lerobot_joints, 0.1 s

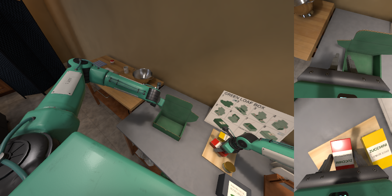R joints 79 53 -122 94 82 -39 -11, 556 -332 41, 12 18 -98, 82 -58 -1, 68. L joints 90 41 -110 116 43 -68 81, 605 159 238, 57 0 -82, -13 -99 -9, 26. Torso joints 841. Base. Head 24 45. Camera 131 32 774, 64 29 -71, 41 -91 0
{"right_j1.pos": 79.4, "right_j2.pos": 53.2, "right_j3.pos": -121.7, "right_j4.pos": 93.7, "right_j5.pos": 81.9, "right_j6.pos": -38.6, "right_j7.pos": -10.7, "right_grip.pos": 62, "left_j1.pos": 89.6, "left_j2.pos": 40.7, "left_j3.pos": -110.5, "left_j4.pos": 116.2, "left_j5.pos": 43.3, "left_j6.pos": -67.6, "left_j7.pos": 81.0, "left_grip.pos": 23, "t1.pos": 840.6, "forward.pos": 0.0, "left.pos": 0.0, "turn_left.pos": 0.0, "pan.pos": 24.0, "tilt.pos": 45.0}

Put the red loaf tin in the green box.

{"right_j1.pos": 79.4, "right_j2.pos": 53.2, "right_j3.pos": -121.7, "right_j4.pos": 93.7, "right_j5.pos": 81.8, "right_j6.pos": -38.7, "right_j7.pos": -10.7, "right_grip.pos": 60, "left_j1.pos": 89.6, "left_j2.pos": 40.7, "left_j3.pos": -110.5, "left_j4.pos": 116.2, "left_j5.pos": 43.3, "left_j6.pos": -67.6, "left_j7.pos": 81.0, "left_grip.pos": 23, "t1.pos": 840.6, "forward.pos": 0.0, "left.pos": 0.1, "turn_left.pos": 0.0, "pan.pos": 24.0, "tilt.pos": 45.0}
